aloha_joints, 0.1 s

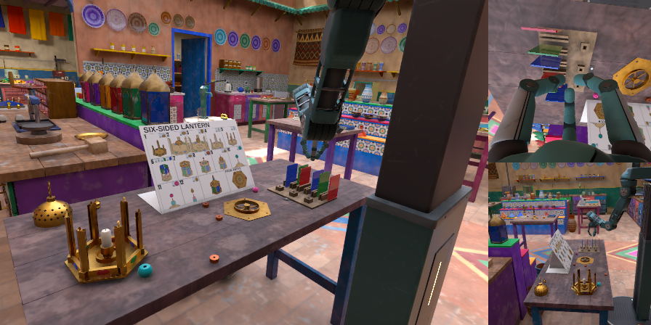R joints 42 21 91 -38 -96 -116, 359 -339 181, 1 -2 -100, 42 91 -1, 17, tips 0 -17 153, 15 8 153, -15 9 153. Torso joints 799. Base. Camera -268 599 466, 70 -65 -29, -66 -75 6
[0.727, 0.359, 1.596, -0.669, -1.669, -2.025, 0.12, 0.000, -0.017, 0.153, 0.015, 0.008, 0.153, -0.015, 0.009, 0.153, 0.799, 0.000, 0.000, 0.000]

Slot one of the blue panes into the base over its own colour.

[0.801, 0.474, 1.378, -0.668, -1.600, -1.966, 0.12, 0.000, -0.017, 0.153, 0.015, 0.009, 0.153, -0.015, 0.009, 0.153, 0.799, 0.000, 0.000, 0.000]
